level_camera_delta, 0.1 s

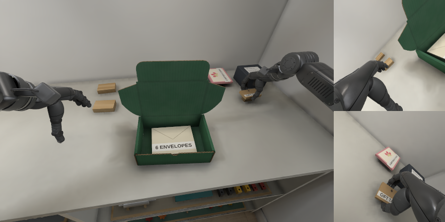R 373 414 529, 0 100 0, -24 0 97, 45, tips 15 15 125, 23 75 125, 6 75 125, -10 42 56, -22 42 51. L -258 310 274, 0 100 0, -13 0 -99, 96, tips 15 18 120, 21 -111 121, 4 -112 122, -12 -112 119, -28 -109 99. Base. Head 0 36. Camera 1274, 0 71 71, 100 0 0

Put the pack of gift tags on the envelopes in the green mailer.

R496466489500500500485t500512498i499495499m500494499r500501500l500500500 L500500500t500500500i500500500m500500500l500500500 B500500500 E501500
